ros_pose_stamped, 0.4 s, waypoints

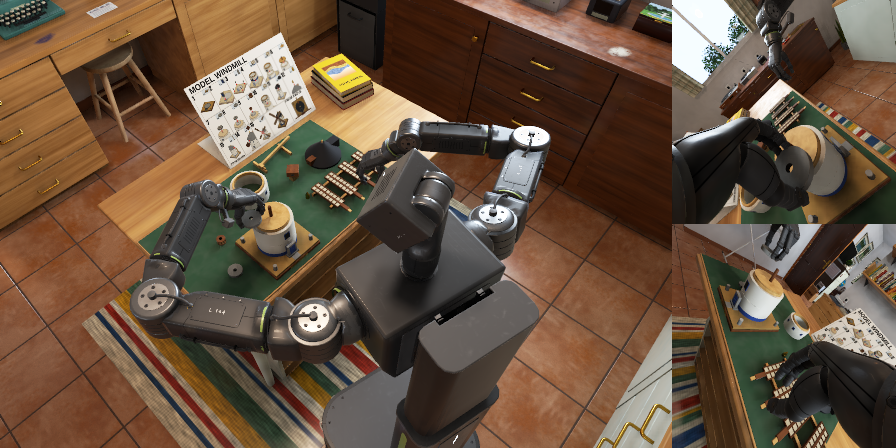R 501 -198 161, 0 0 -100, 65 76 0, 23, tips 12 21 105, 20 57 106, 5 58 106, -8 34 55, -18 33 49. L 530 165 206, 2 -6 -100, -26 96 -6, 50, tips 13 -4 105, 20 -66 106, 5 -67 105, -8 -35 48, -18 -35 43. Base. Camera -295 353 1226, 53 -29 -80, -51 -86 -3
right_pose: {position: {x: 0.5010, y: -0.1985, z: 0.1613}, orientation: {x: 0.344, y: 0.939, z: 0.000, w: 0.000}}
right_gripper: {position: 0.0235}
right_thumb: {thumb_x: 0.0120, thumb_y: 0.0213, thumb_z: 0.1049}
right_index: {index_x: 0.0202, index_y: 0.0572, index_z: 0.1059}
right_middle: {middle_x: 0.0051, middle_y: 0.0576, middle_z: 0.1057}
right_ring: {ring_x: -0.0084, ring_y: 0.0342, ring_z: 0.0554}
right_little: {little_x: -0.0178, little_y: 0.0333, little_z: 0.0495}
left_pose: {position: {x: 0.5296, y: 0.1649, z: 0.2062}, orientation: {x: -0.131, y: 0.991, z: -0.031, w: 0.007}}
left_gripper: {position: 0.0497}
left_thumb: {thumb_x: 0.0127, thumb_y: -0.0041, thumb_z: 0.1047}
left_index: {index_x: 0.0203, index_y: -0.0663, index_z: 0.1055}
left_middle: {middle_x: 0.0054, middle_y: -0.0665, middle_z: 0.1053}
left_ring: {ring_x: -0.0082, ring_y: -0.0350, ring_z: 0.0476}
left_little: {little_x: -0.0182, little_y: -0.0349, little_z: 0.0429}
base: {forward: 0.0000, left: 0.0000, turn_left: 0.000}

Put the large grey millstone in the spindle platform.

right_pose: {position: {x: 0.5011, y: -0.1990, z: 0.1616}, orientation: {x: 0.344, y: 0.939, z: 0.000, w: 0.000}}
right_gripper: {position: 0.0234}
right_thumb: {thumb_x: 0.0122, thumb_y: 0.0218, thumb_z: 0.1048}
right_index: {index_x: 0.0197, index_y: 0.0568, index_z: 0.1059}
right_little: {little_x: -0.0175, little_y: 0.0333, little_z: 0.0496}
left_pose: {position: {x: 0.5491, y: 0.1010, z: 0.2121}, orientation: {x: -0.136, y: 0.991, z: -0.011, w: 0.005}}
left_gripper: {position: 0.0349}
left_thumb: {thumb_x: 0.0134, thumb_y: -0.0157, thumb_z: 0.1045}
left_index: {index_x: 0.0193, index_y: -0.0608, index_z: 0.1051}
left_middle: {middle_x: 0.0053, middle_y: -0.0607, middle_z: 0.1043}
left_ring: {ring_x: -0.0082, ring_y: -0.0360, ring_z: 0.0465}
left_little: {little_x: -0.0180, little_y: -0.0350, little_z: 0.0426}
base: {forward: 0.0000, left: 0.0001, turn_left: 0.000}
